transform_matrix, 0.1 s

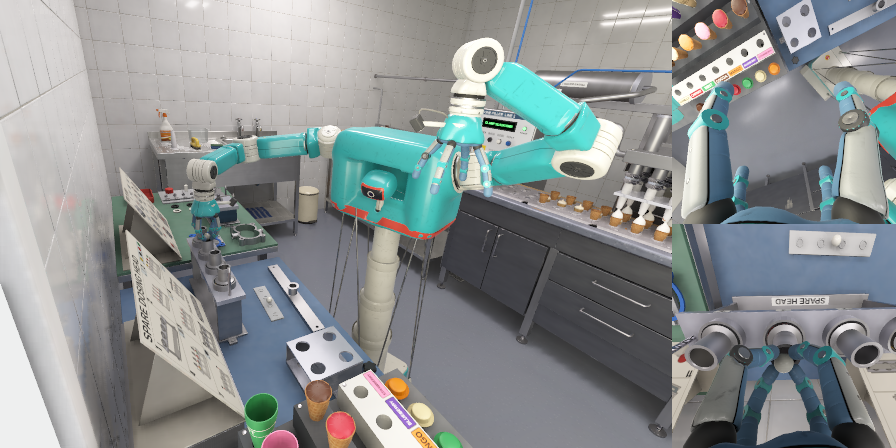R 512 -376 241, 1 1 -100, 90 43 1, 19, tips 0 -16 123, 16 0 123, 0 17 123, -17 0 123. L 391 322 572, 0 0 -100, 0 -100 0, 126, tips 0 73 123, 73 0 123, 0 -73 123, -73 0 123. Base. Camera 1037 540 736, -73 -56 -39, -63 77 8
right matrix: -0.426 0.905 0.009 0.512 0.905 0.426 0.008 -0.376 0.003 0.011 -1.000 0.241; gripper: 0.019; thumb: 0.000 -0.016 0.123; index: 0.016 0.000 0.123; middle: 0.000 0.017 0.123; ring: -0.017 0.000 0.123
left matrix: 1.000 0.001 -0.002 0.391 0.001 -1.000 0.000 0.322 -0.002 0.000 -1.000 0.572; gripper: 0.126; thumb: 0.000 0.073 0.123; index: 0.073 0.000 0.123; middle: 0.000 -0.073 0.123; ring: -0.073 0.000 0.123
base: 0.000 0.000 0.000

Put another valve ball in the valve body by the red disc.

right matrix: -0.426 0.905 0.010 0.510 0.905 0.426 0.008 -0.373 0.003 0.012 -1.000 0.260; gripper: 0.026; thumb: 0.000 -0.020 0.123; index: 0.020 0.000 0.123; middle: 0.000 0.021 0.123; ring: -0.021 0.000 0.123
left matrix: 1.000 0.001 -0.001 0.390 0.001 -1.000 0.000 0.322 -0.001 0.000 -1.000 0.572
